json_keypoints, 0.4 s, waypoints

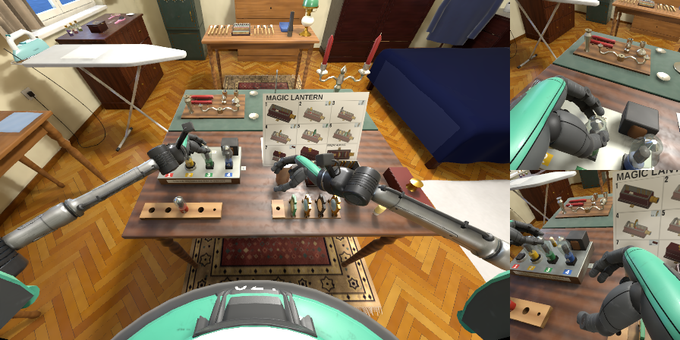R 403 -65 206, 1 74 -67, 100 -2 -1, 52, tips 15 13 124, 24 80 125, 6 80 125, -10 40 66, -21 39 60. L 580 187 158, 44 -52 -73, -80 -60 -5, 22, tips 16 -29 125, 24 -64 125, 7 -67 126, -10 -42 58, -21 -41 53. Base. Head 0 50. Camera 88 0 641, 62 0 -78, 0 -100 0
{"right": {"points": [402.3, -154.3, 286.7, 367.6, -64.6, 206.4, 439.4, -66.4, 205.6], "thumb": [15.2, 13.4, 124.4], "index": [23.6, 80.3, 125.4], "middle": [5.9, 80.3, 125.4], "ring": [-9.9, 40.2, 66.1], "little": [-21.5, 39.3, 59.6]}, "left": {"points": [528.1, 249.5, 245.8, 563.8, 174.0, 157.2, 597.1, 199.0, 159.1], "thumb": [15.6, -28.8, 124.6], "index": [23.9, -64.0, 125.3], "middle": [6.6, -67.0, 125.5], "ring": [-10.1, -42.0, 58.3], "little": [-21.3, -40.6, 52.7]}, "base": [0.0, 0.0, 0.000], "head": [-0.001, 0.872]}

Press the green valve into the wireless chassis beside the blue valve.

{"right": {"points": [401.9, -154.3, 286.6, 367.0, -64.6, 206.3, 439.2, -66.3, 205.5], "thumb": [15.3, 13.2, 124.4], "index": [23.6, 79.9, 125.4], "ring": [-10.0, 40.2, 65.7], "little": [-21.0, 39.6, 58.9]}, "left": {"points": [527.7, 249.6, 252.6, 561.4, 172.6, 163.9, 598.8, 200.7, 166.0], "thumb": [15.5, -25.6, 124.7], "index": [23.8, -66.9, 125.4], "middle": [6.6, -69.9, 125.8], "ring": [-10.1, -42.5, 57.2], "little": [-21.3, -41.6, 52.2]}, "base": [0.1, -0.2, 0.000]}
